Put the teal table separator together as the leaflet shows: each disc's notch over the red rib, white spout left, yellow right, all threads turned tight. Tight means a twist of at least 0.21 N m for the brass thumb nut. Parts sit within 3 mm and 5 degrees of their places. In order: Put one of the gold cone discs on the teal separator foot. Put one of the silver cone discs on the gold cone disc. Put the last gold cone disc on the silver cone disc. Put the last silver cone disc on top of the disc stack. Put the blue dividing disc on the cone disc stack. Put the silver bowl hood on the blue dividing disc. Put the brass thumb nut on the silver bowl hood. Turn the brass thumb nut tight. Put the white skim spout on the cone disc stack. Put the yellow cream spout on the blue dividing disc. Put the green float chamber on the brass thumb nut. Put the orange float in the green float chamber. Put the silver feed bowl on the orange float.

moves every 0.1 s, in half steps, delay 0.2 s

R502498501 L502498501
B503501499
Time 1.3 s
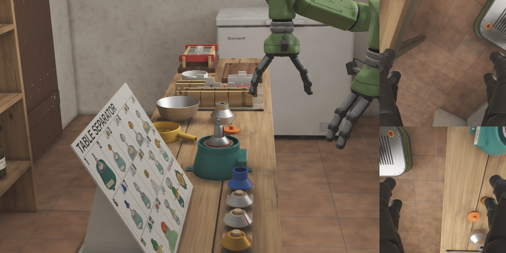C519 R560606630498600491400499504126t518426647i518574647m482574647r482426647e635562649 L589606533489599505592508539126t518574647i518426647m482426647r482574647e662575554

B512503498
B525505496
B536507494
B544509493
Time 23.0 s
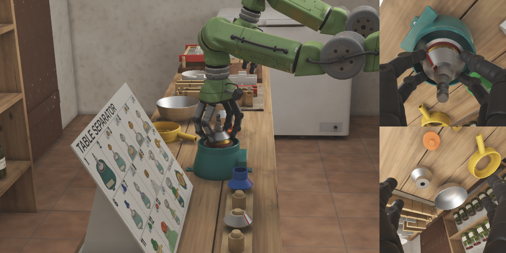C519 R530602684467594510421478443126t518429646i518571647m482571647r482429647e621569659 L517628604500600500417500444046t519531646i518469646m482469646r482531646e587572574

Lt500501500i500499500m500499500r500501500
Lt500502500i500498500m500498500r500502500
Lt500503500i500497500m500497500r500503500
Lt500503500i500497500m500497500r500503500
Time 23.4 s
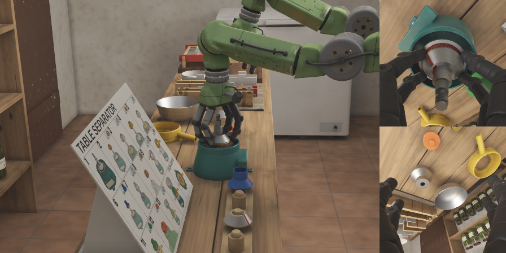C519 R530602684467594510421478443126t518429646i518571647m482571647r482429647e621569659 L517630604501600500417501444048t519532646i518468646m482468647r482532647e587573574

Li500497500m500497500r500503500
Lt500502500
Li500498500
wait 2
L504476498
L504450498
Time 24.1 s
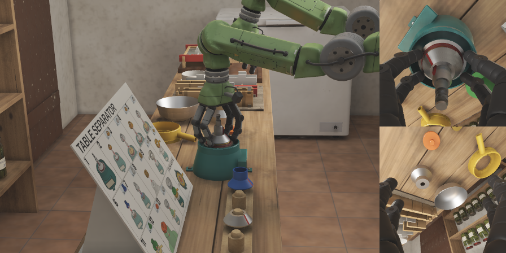C519 R530602684467594510421478443126t518429646i518571647m482571647r482429647e621569659 L517630604501600500417501444056t519536646i518464646m482464646r482536646e587573574

L502420494500498500500
L502404484500496500500
L500404460500490500500
L501420433498484499500
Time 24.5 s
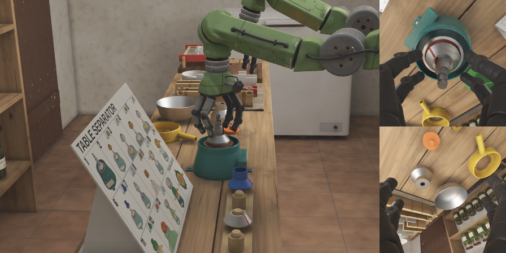C519 R530602684467594510421478443126t518429646i518571647m482571647r482429647e621569659 L517621604500600500418500443057t519536646i518464646m482464646r482536646e587569574

L502452408498478499500
L501482393498474499500
L503508387500474497500
L502518388500474500500e513510457
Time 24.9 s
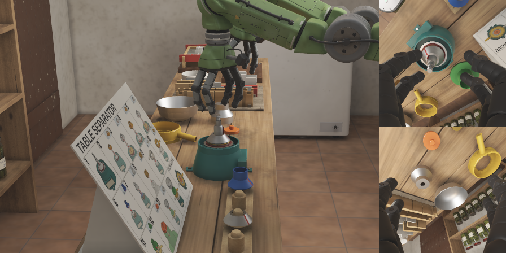C519 R530602684467594509421478443126t518429646i518571647m482571647r482429647e621569659 L517604592500600500424500435057t519536646i518464646m482464646r482536646e588562569

L502524388500474500500
L502524388498472499500
L502524391498472499500
L501524390497474500500
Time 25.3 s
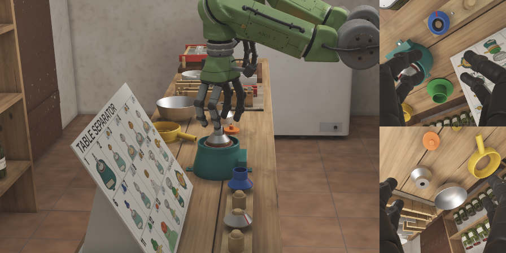C519 R530602684467594510421478443126t518429646i518571647m482571647r482429647e621569659 L517607568500600501438501422057t519536646i518464646m482464646r482536646e592564559

L501526390497474500500
L502524391499474502500
L502524391500474500500
L502524391498474499500
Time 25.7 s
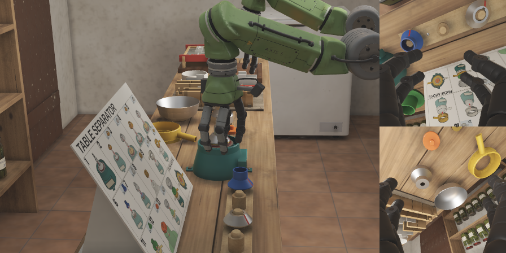C519 R530602684467594510421478443126t518429646i518571647m482571647r482429647e621569659 L517613545500600500455501411057t519536646i518464646m482464646r482536646e592568551

L502524391497472500500
L502524391499472502500
L502522391499474502500e482500454
L502522391497474500500e482494454
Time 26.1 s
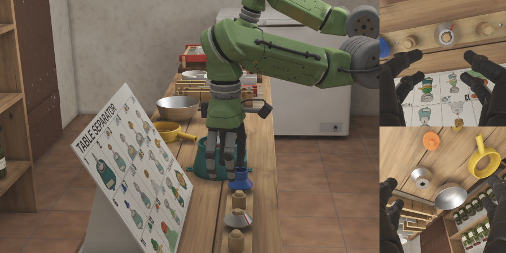C519 R530602684467594510421478443126t518429646i518571647m482571647r482429647e621569659 L518618522501600501473501404057t519536646i518464646m482464646r482536646e590570542

L501524393497474500500
L503524394499474502500t500501500i500498500m500498500r500502500
L502520398499474502500
L503520407499476502500t500503500i500497500m500497500r500503500
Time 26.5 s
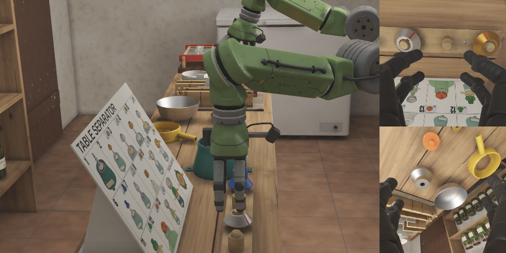C519 R530602684467594510421478443126t518429646i518571647m482571647r482429647e621569659 L518624499501600501492501400057t519536646i518464646m482464646r482536646e587569532

L502514428499482502500
L502508454497488500500
L500502480
L501498496
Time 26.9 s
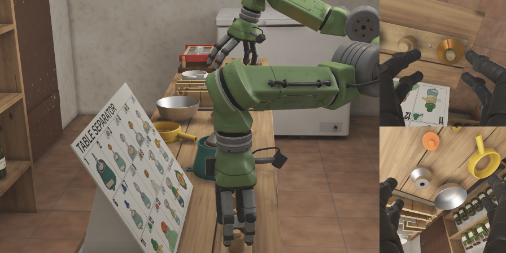C519 R530602684467594510421478443126t518429646i518571647m482571647r482429647e621569659 L518628480500600501509501400061t519539646i518461646m482462646r482538646e583568521

hold
hold
hold
hold
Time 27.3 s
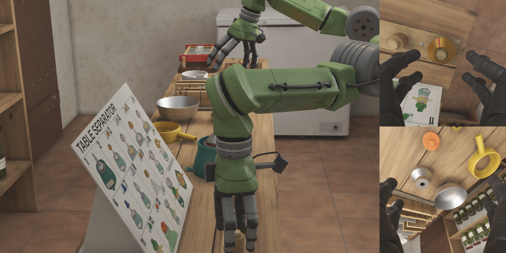C519 R530602684467594510421478443126t518429646i518571647m482571647r482429647e621569659 L518629477501600500511500401062t519539646i518461646m482461646r482539646e582567520

L502498504
hold
L502498504
hold
hold
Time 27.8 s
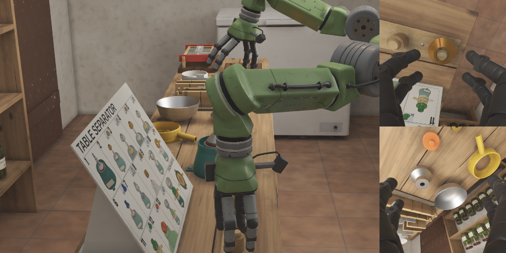C519 R530602684467594510421478443126t518429646i518571647m482571647r482429647e621569659 L518629477500600500511500401062t519539646i518461646m482461646r482539646e582567520

hold
L502520501
L500544503
L500560503
L502558501500500503500
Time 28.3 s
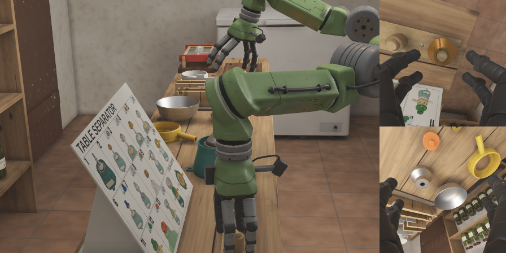C519 R530602684467594510421478443126t518429646i518571647m482571647r482429647e621569659 L518632477501600500511500401062t519539646i518461646m482461646r482539646e582568520

L502546501
L503528502
L503510502
L503502502
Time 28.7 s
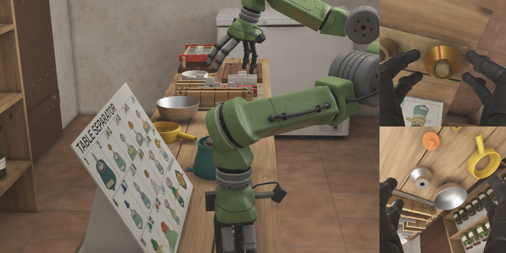C519 R530602684467594510421478443126t518429646i518571647m482571647r482429647e621569659 L518643477500600501511501401063t519539646i518461646m482461646r482539646e582572520

hold
Lt500497500i500503500m500503500r500497500
Lt500492500i500508500m500508500r500492500
Lt500488500i500512500m500512500r500488500
Lt500488500i500512500m500512500r500488500
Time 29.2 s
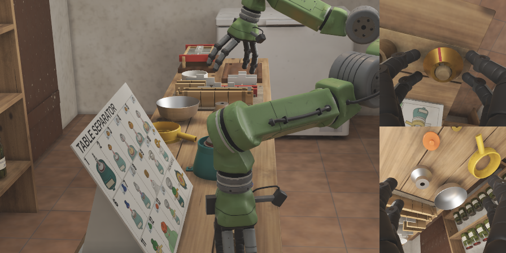C519 R530602684467594510421478443126t518429646i518571647m482571647r482429647e621569659 L518644477500600500511500401062t519539646i518461646m482461646r482539646e582573520

Lt500498500i500504500m500504500r500496500
Lt500499499i500504499m500504499r500496499
hold
L502498501
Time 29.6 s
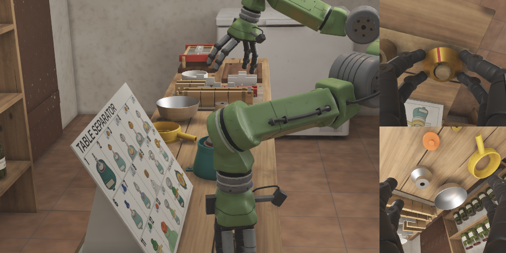C519 R530602684467594510421478443126t518429646i518571647m482571647r482429647e621569659 L518644477500600500511500401046t519531647i518468647m482469647r482531647e582572520

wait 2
L502474501
L502450507
L502440537500504500500
L504446571500508500500
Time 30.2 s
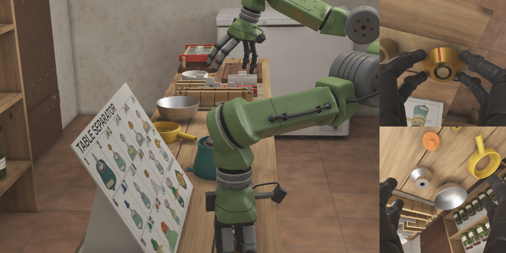C519 R530602684467594510421478443126t518429646i518571647m482571647r482429647e621569659 L518641477499600500511500401046t519531646i518469646m482469647r482531647e582572520

L502456597498510499500
L502466610501510498500
L503470615501510498500
Re497502500 L503472615501510498500e518498552
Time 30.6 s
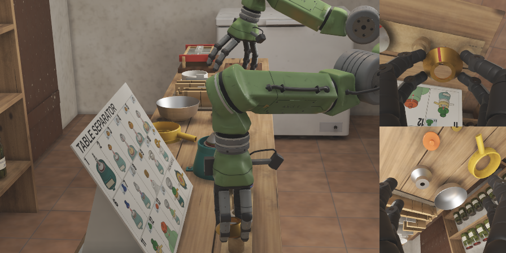C519 R530602684467594510421478443126t518429646i518571647m482571647r482429647e621569659 L518631492499600499505499400047t519531646i518469646m482469647r482531647e586573527

L503472615501512498500
L502472612501512498500
L504474614501512498500
L501472614503510500500
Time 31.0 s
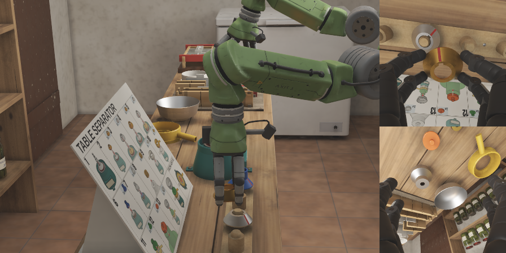C519 R530602684467594510421478443126t518429646i518571647m482571647r482429647e621569659 L518625516500600500498500400047t519531646i518469646m482469647r482531647e590574539

L501472614502510501500
L502472612500512500500
L504474611501512498500
L504474611501510498500
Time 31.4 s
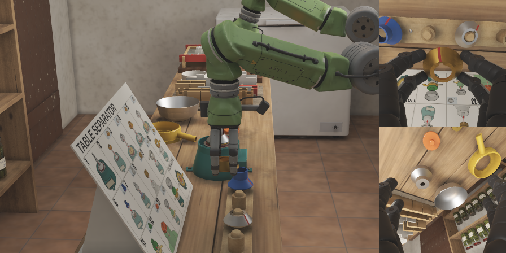C519 R530602684467594510421478443126t518429646i518571647m482571647r482429647e621569659 L517620540499600499490499401047t519531646i518469646m482469647r482531647e592574548

L502472612503510500500
L502472612503512500500
L504472611502512501500
L502470610502510501500
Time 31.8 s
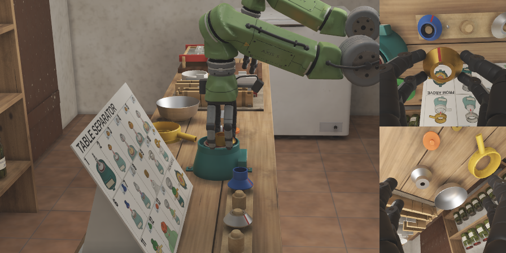C519 R530602684467594510421478443126t518429646i518571647m482571647r482429647e621569659 L517614563500600500482500402047t519531646i518469646m482469647r482531647e592572556

L502472610501510498500
L502472610501512498500
L503476608502510501500
L502482597502510501500
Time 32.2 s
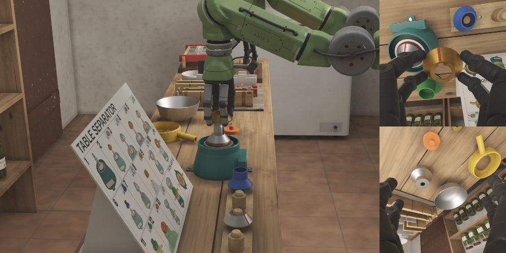C519 R530602684467594510421478443126t518429646i518571647m482571647r482429647e621569659 L517609587500600500474500403047t519531646i518469646m482469647r482531647e589568565

L503502565
L504520531
L504520508
L503508500502502501500
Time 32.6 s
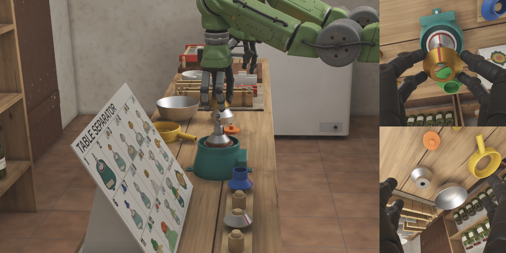C519 R530602684467594510421478443126t518429646i518571647m482571647r482429647e621569659 L517607604500600499469500405047t519531646i518469646m482469647r482531647e585565575

hold
hold
L501498498
hold
